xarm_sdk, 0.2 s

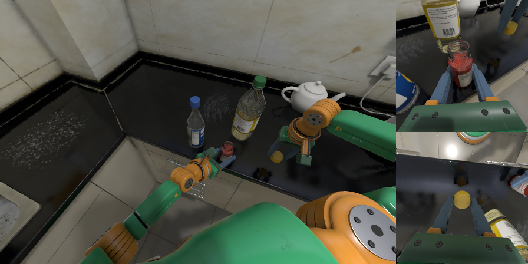R 253 -387 875, 8 -4 -100, 70 71 3, 38. L 346 -249 833, 28 -86 -43, -95 -31 0, 42. Camera 120 -32 1354, 56 -24 -80, -39 -92 0
right.set_servo_cartesian([252.9, -387.0, 874.9, 178.4, 4.6, 135.2])
right.set_gripper_position(407)
left.set_servo_cartesian([345.9, -248.7, 833.1, -179.4, -64.4, -72.4])
left.set_gripper_position(447)

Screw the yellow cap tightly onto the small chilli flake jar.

right.set_servo_cartesian([275.6, -348.3, 906.5, 179.3, 6.8, 147.3])
right.set_gripper_position(304)
left.set_servo_cartesian([346.2, -248.4, 832.6, -179.5, -64.3, -72.3])
left.set_gripper_position(342)
